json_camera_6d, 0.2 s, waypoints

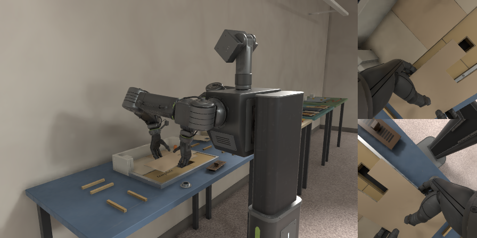R -2 194 1285, -60 52 61, 47 84 -26, 62, tips 13 3 105, 18 77 105, 3 77 106, -11 77 103, -23 78 91. L -70 184 1343, 60 69 -40, 46 -71 -53, 62, tips 13 -2 105, 17 -76 105, 3 -77 105, -11 -77 102, -23 -78 91. Base. Camera 527, -2 -98 -19
{"right": {"position": [-0.002, 0.194, 1.285], "rotation": [0.648, -0.137, 0.749, 0.473, 0.843, -0.256], "gripper": 0.062, "thumb": [0.013, 0.003, 0.105], "index": [0.018, 0.077, 0.105], "middle": [0.003, 0.077, 0.106], "ring": [-0.011, 0.077, 0.103], "little": [-0.023, 0.078, 0.091]}, "left": {"position": [-0.070, 0.184, 1.343], "rotation": [0.649, -0.136, 0.749, 0.464, -0.710, -0.530], "gripper": 0.062, "thumb": [0.013, -0.002, 0.105], "index": [0.017, -0.076, 0.105], "middle": [0.003, -0.077, 0.105], "ring": [-0.011, -0.077, 0.102], "little": [-0.023, -0.078, 0.091]}, "base": [0.000, 0.000, 0.000]}

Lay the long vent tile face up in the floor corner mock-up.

{"right": {"position": [-0.002, 0.222, 1.291], "rotation": [0.647, -0.132, 0.751, 0.472, 0.843, -0.258], "gripper": 0.061, "thumb": [0.013, 0.002, 0.105], "index": [0.018, 0.075, 0.105], "middle": [0.003, 0.077, 0.106], "ring": [-0.010, 0.076, 0.102], "little": [-0.023, 0.079, 0.091]}, "left": {"position": [-0.070, 0.212, 1.348], "rotation": [0.650, -0.133, 0.748, 0.467, -0.708, -0.531], "gripper": 0.061, "thumb": [0.013, -0.002, 0.105], "index": [0.017, -0.076, 0.105], "middle": [0.003, -0.076, 0.105], "ring": [-0.011, -0.076, 0.102], "little": [-0.024, -0.078, 0.090]}, "base": [0.000, 0.000, 0.000]}
